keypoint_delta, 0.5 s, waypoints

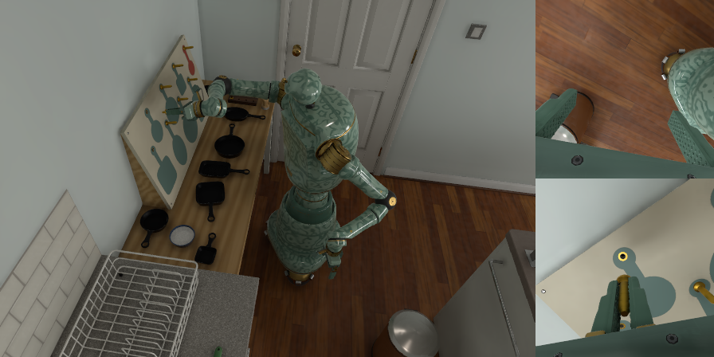R -372 1004 1293, -96 25 14, 22 33 92, 11. L 336 1522 879, -2 100 0, -15 0 99, 110. Base. Camera 2218, 3 73 68, 100 -4 0

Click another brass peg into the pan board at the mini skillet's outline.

R462501507502504511497497490 L500500500 B500500500
